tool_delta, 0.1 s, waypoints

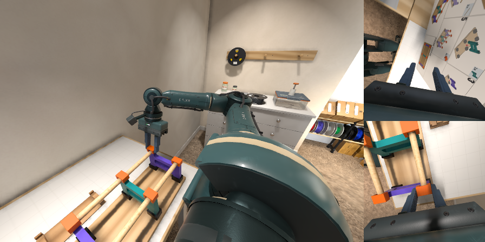R -121 336 379, -10 97 -20, -87 1 49, 34. L -402 237 -205, 0 100 0, -97 0 26, 45. Base. Head -60 29. Camera 464, 0 49 87, 100 0 0

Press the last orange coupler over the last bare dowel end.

R495499521499501501466 L499500500 B500500500 E500500
